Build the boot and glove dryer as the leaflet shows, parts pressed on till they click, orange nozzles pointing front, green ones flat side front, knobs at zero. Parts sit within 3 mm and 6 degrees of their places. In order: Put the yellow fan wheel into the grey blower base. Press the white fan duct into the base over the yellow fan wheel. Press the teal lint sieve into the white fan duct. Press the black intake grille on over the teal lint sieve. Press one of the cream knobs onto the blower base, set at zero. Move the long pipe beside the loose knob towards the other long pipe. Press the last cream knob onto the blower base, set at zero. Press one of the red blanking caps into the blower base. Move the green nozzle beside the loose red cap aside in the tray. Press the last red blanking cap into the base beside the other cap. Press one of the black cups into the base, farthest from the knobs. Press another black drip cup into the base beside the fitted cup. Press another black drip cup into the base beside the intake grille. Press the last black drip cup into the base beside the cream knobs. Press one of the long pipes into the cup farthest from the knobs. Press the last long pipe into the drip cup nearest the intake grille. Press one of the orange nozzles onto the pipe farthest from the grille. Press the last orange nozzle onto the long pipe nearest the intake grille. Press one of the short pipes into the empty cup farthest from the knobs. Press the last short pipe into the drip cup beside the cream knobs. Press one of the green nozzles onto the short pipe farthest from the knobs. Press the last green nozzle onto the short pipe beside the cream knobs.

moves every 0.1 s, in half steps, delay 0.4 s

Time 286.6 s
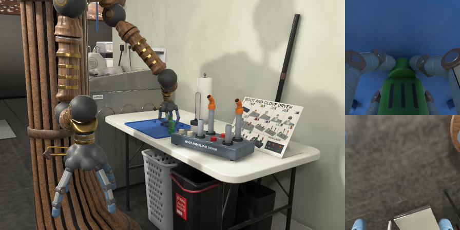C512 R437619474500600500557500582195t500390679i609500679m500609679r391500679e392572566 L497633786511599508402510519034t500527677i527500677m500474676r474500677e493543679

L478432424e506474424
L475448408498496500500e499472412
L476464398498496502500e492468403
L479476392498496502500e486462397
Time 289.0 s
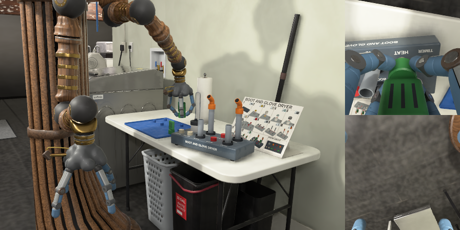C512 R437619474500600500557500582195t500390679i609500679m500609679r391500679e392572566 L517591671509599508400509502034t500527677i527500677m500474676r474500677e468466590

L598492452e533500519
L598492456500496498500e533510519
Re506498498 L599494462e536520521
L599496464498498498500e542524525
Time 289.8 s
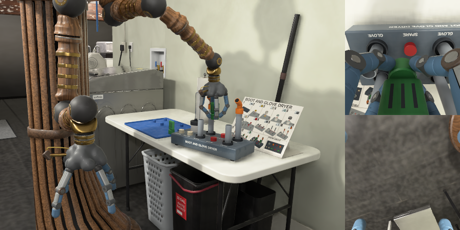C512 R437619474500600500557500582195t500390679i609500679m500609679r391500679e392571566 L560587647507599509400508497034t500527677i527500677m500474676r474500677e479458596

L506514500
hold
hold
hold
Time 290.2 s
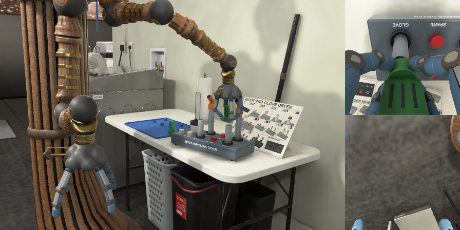C512 R437619474500600500557500582195t500390679i609500679m500609679r391500679e392572566 L575590643507599509400507495034t500527677i527500677m500474676r474500677e487465602

L498500502
hold
hold
L498498504
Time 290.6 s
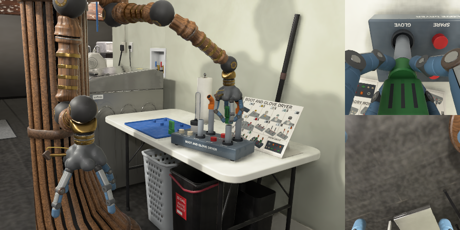C512 R437619474500600500557500582195t500390679i609500679m500609679r391500679e392572566 L575591642508599508400508495034t500527677i527500677m500474676r474500677e488466603

hold
hold
hold
L500504504500502504500
L500510504498504506500
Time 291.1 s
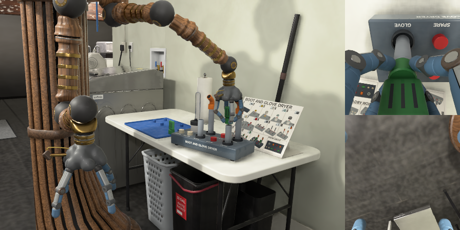C512 R437619474500600500557500582195t500390679i609500679m500609679r391500679e392572566 L575591642508599508400508495034t500527677i527500677m500474676r474500677e488466603

L500516504498504504500
L500520504
L498526504
L498530502
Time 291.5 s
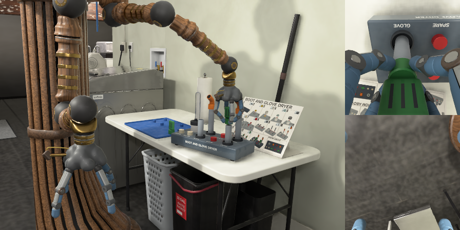C512 R437619474500600500557500582195t500390679i609500679m500609679r391500679e392572566 L575592643506600508400506496034t500527677i527500677m500474676r474500677e488466603

L498536502
L498536504e509526511
L498532504i466501479m500534479r535500478e505520508
L498522504e505514506
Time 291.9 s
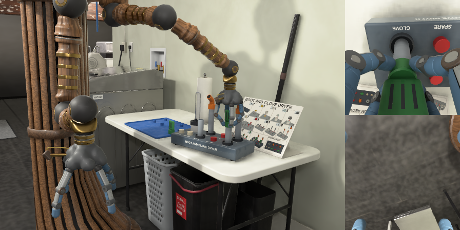C512 R437619474500600500557500582195t500390679i609500679m500609679r391500679e392572566 L575597643505600507400505497034t500527677i527500677m500474676r474500677e490470605

L498514504
L498506504
L498504504
hold
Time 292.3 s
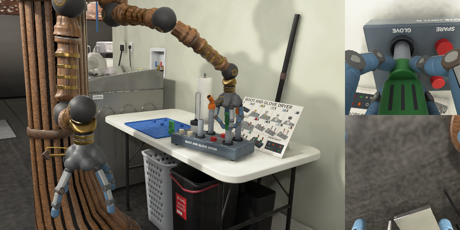C512 R436619474500600500557500582195t500390679i609500679m500609679r391500679e392572566 L575600643505600507400505498033t500527677i527500676m500474676r474500677e491473606

hold
hold
Lt500482491i473500485m500526485r527500485
Lt500494497i490500496m500510496r510500496
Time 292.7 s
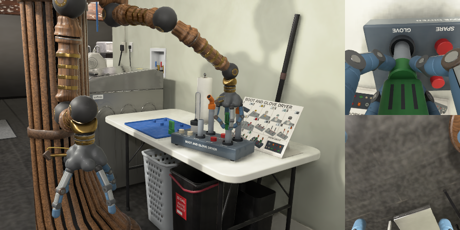C512 R437619474500600500557500582195t500390679i609500679m500609679r391500679e392572566 L575599643505600507400505497034t500527677i527500677m500474676r474500677e491472606

Lt500501500i501500500m500499500r499500500
hold
Lt500501500i501500500m500499500r499500500
Lt500502500i502500500m500498500r498500500
Lt500505500i505500500m500494500r494500500
Lt500508501i507500501m500492501r492500501
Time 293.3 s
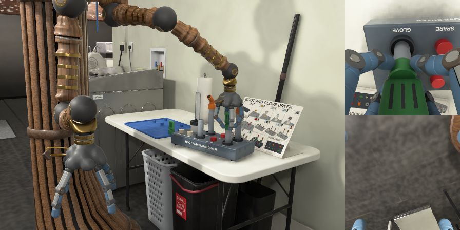C512 R437619474500600500557500582195t500390679i609500679m500609679r391500679e392572566 L575599643505600507400505497037t500529677i529500677m500472677r472501677e491472606

Lt500505501i506500501
Lt500503501
Li502500501m500498501r498499501
hold
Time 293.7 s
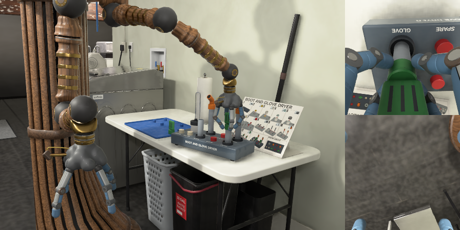C512 R437619474500600500557500582195t500390679i609500679m500609679r391500679e392572566 L575600643505600507400505497045t500533677i532500677m500468677r468501677e491472606

hold
L498486502
L498470502
L498448502
L498430502e495454492
L498412502e495444492
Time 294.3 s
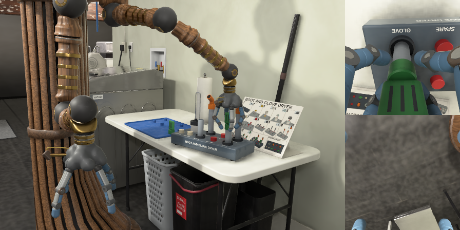C512 R437619474500600500557500582195t500390679i609500679m500609679r391500679e392572566 L575600643505600507400505497055t500537678i538500679m500463678r463500679e491472606

L496406504e489442491
L483422507e485452489
L467444511e479460486
L442472519502502502500e471470482
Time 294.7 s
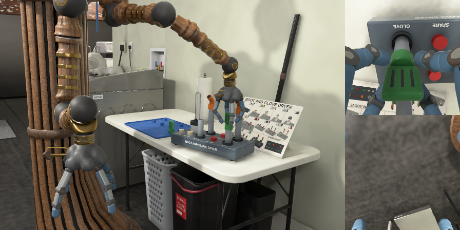C512 R437619474500600500557500582195t500390679i609500679m500609679r391500679e392572566 L575590643505600507400506498055t500537678i538500679m500463678r463500679e489465603

L420490526502504500500e464474477
L405506532e458478475
L401512536500504500500e464486479
L402520542500504500500e471494484
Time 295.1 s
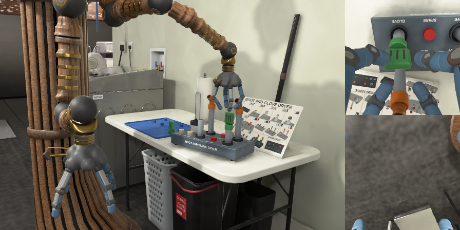C512 R437619474500600500557500582195t500390679i609500679m500609679r391500679e392572566 L571573644505600507400506498055t500537678i538500679m500463678r463500679e485453600

L404526548502504500500e479502488
L409528553502504500500
L411528557500504500500
L415528561500504500500e495528494
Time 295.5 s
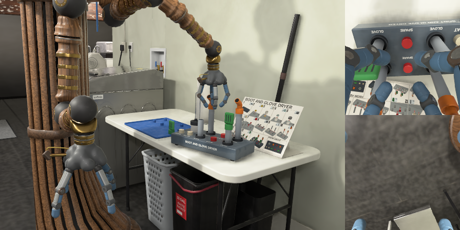C512 R437619474500600500557500582195t500390679i609500679m500609679r391500679e392572566 L552573650506600507400506500055t500537678i538500679m500463678r463500679e476447595

L418530568502504500500e502538498
L424530574502504500500e512550505
L429532579500504500500e518560505
L437532583500506500500e525570514
